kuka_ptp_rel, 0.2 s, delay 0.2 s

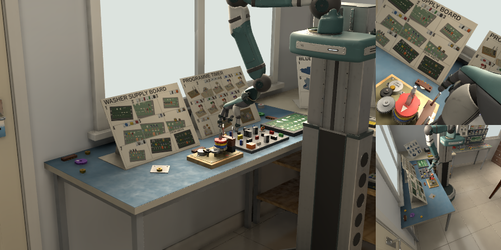R joints 69 81 123 -64 25, 216 -329 909, 27 0 -96, 2 -100 1, 52, tips 15 1 124, 15 93 126, 7 44 73. Torso joints 942. Base. Camera 1876 1140 1625, -66 -68 -31, -72 70 -1

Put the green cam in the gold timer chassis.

PTP_REL {A1 3.71, A2 -2.12, A3 -1.43, A4 4.09, A5 -1.97}
GRIP(52.8)
